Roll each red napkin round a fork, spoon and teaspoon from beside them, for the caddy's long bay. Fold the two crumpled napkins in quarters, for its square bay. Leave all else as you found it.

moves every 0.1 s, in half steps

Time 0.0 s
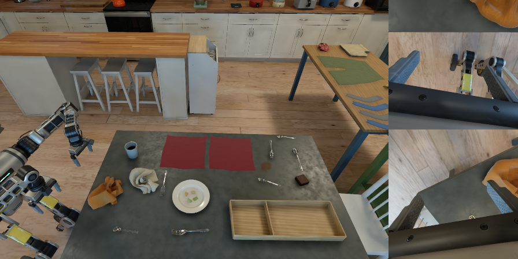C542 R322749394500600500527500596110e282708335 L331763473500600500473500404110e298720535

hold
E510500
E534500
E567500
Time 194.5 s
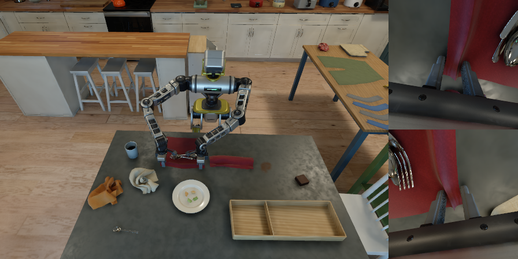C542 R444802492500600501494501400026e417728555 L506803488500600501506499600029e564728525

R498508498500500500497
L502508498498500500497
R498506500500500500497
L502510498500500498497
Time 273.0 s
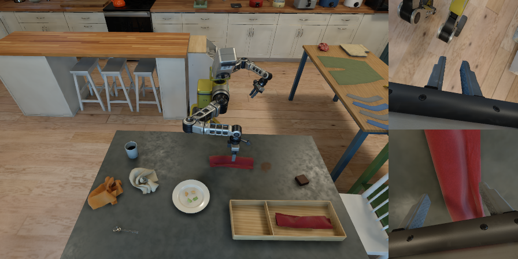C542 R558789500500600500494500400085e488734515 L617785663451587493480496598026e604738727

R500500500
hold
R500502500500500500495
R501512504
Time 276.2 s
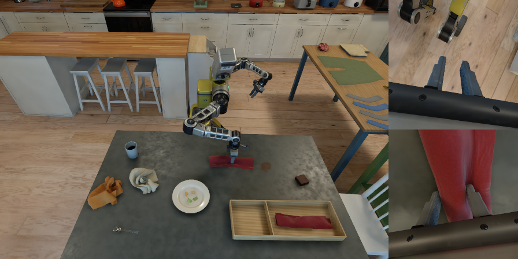C542 R559802502500600500493500400041e489736514 L617785663451587493480496598026e604738727

hold
R500500500500500500497
hold
R500500500500500500497
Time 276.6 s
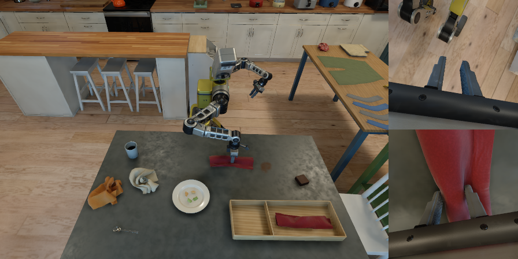C542 R559802502500600500493500400035e489736514 L617785663451587493480496598026e604738727

hold
R500500500500500500497
hold
R500500500500500500497
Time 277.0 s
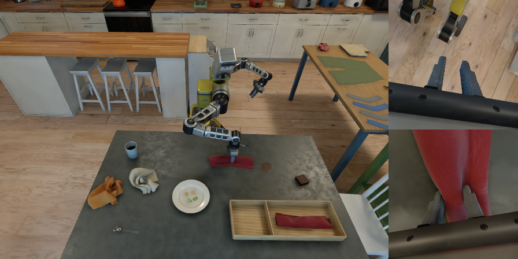C542 R559802502500600500493500400030e489736514 L617785663451587493480496598026e604738727

hold
R500500500500500500497
hold
R500502500500500500497
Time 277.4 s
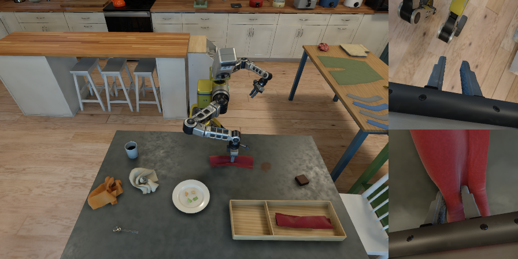C542 R559802502500600500493500400024e489736514 L617785663451587493480496598026e604738727

hold
R500500500500500500497
hold
R500500500500500500497
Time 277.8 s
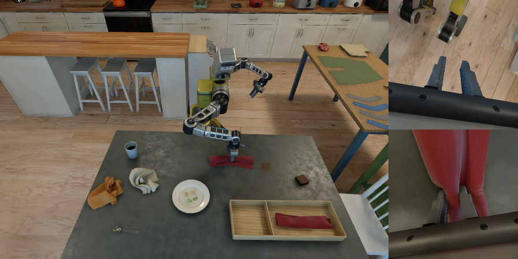C542 R559802502500600500493500400021e489736514 L617785663451587493480496598026e604739727

hold
R500500500500500500497
hold
R500500500500500500497
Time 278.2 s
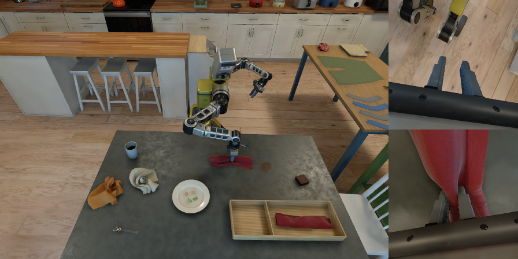C542 R559802502500600500493500400016e489736514 L617785663451587493480496598026e604738727

hold
R500500500500500500497
hold
R500502500500500498497
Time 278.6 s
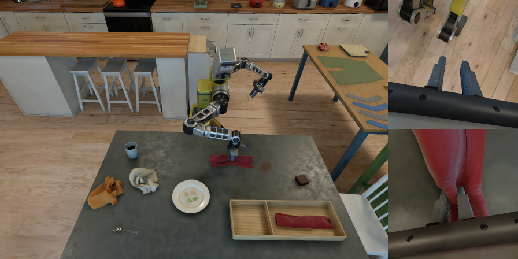C542 R559802502500600500493500400014e489736514 L617785663451587493480496598026e604738727

hold
hold
hold
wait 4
R500488500500500500495
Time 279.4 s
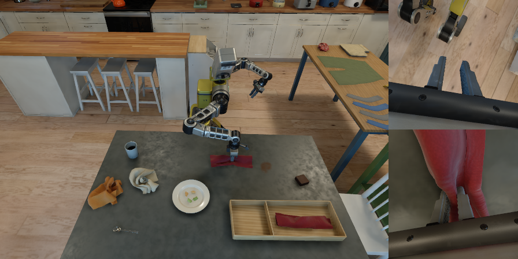C542 R559801502500600500494500400014e488736514 L617785663451587493480496598026e604738727

R500472498
R501454496e500498502
R501442492502500500497e502500498 Le502496500
R505438485e507498493 Le502498500
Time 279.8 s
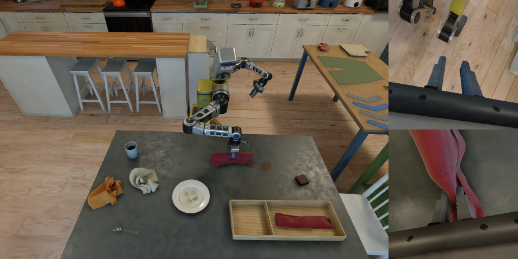C542 R559791500500600501493501400011e488735514 L617785663450587493480496598026e604738727

R506442477500500502497e510494489
R509446469498500502497e517492485
R511452461500500500497e519494483
R512460453498498500497e521498481
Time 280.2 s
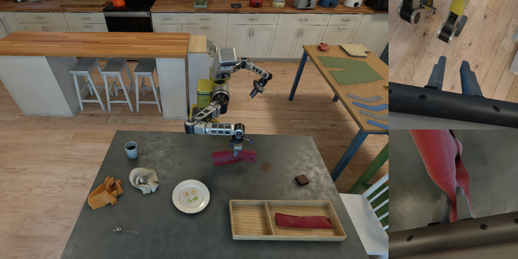C542 R561779493500600500494500400011e491734511 L617785663450587493480496598026e604738727

R511468447496498499497
R513476443496498501497
R512482441496498501497e525470484
R512486439496498501497
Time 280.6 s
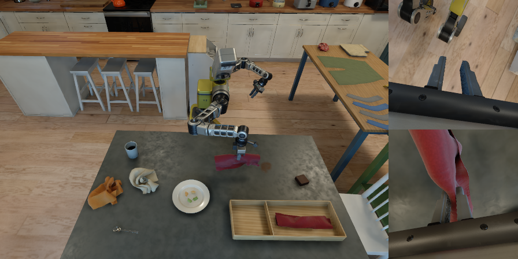C542 R563774480499600497495497400011e496731507 L617785663451587493480496598026e604738727

R512490439494498499497
R512496437494498499497
R512498437496498501497
R512498437496498501497
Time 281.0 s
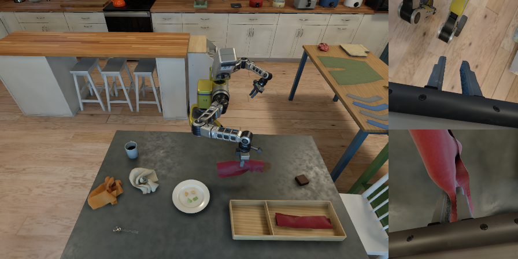C542 R566774466499600494497494400011e503729503 L617785663451587493480496598026e604738727

R511500437494498499497
R511502437496498499497
R511502437496500499497e536510482
R509504437496500499497
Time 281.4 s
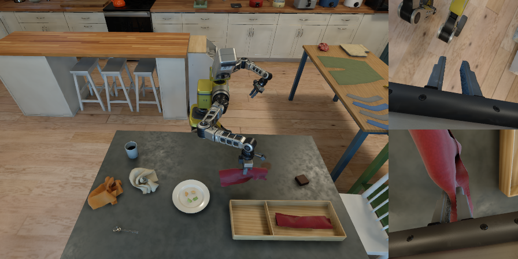C542 R568774452500600491498491400011e510730499 L617785663451587493480496598026e604738727

R506504440496498501497
R506502452498498502497
R506502466498500500497
R503500482498500500497
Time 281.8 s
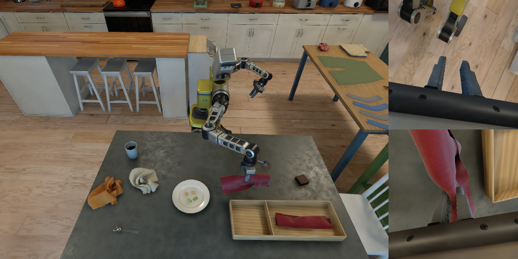C542 R569775442500600490499490401011e517731496 L617785663451587493480496598026e604738727

R501498494498500500497
R498498500500500500497
R498500500500500500497
R500500500500500500497
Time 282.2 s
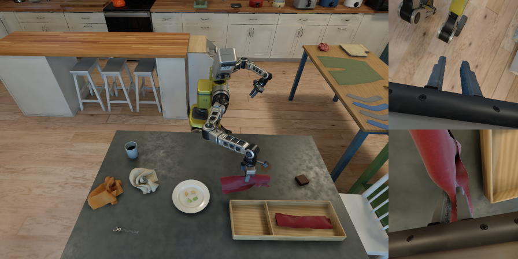C542 R569775442500599490499490401011e517731496 L617785663451587493480496598026e604738727

R500498500500500500497
R500498500500500500497
R500500500500500500497
R500500502500500500497
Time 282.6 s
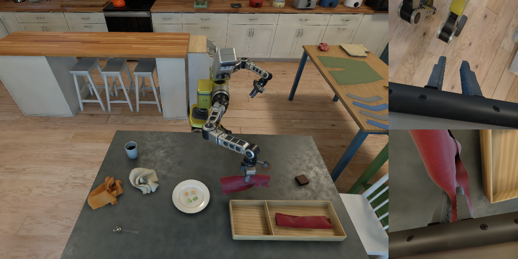C542 R569775442500599490499490401011e517731496 L617785663451587493480496598026e604738727

R500498502500500500497
R500498500500502500497
R500500500500500500497
R500500500500500500504
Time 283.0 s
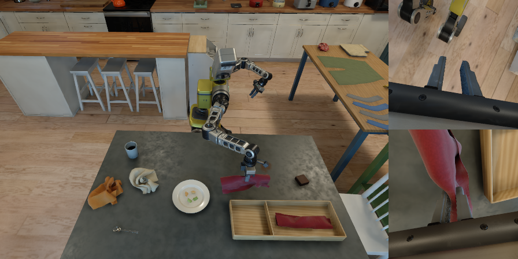C542 R569775442500599490499490401011e517731496 L617785663451587493480496598026e604738727

hold
hold
hold
hold
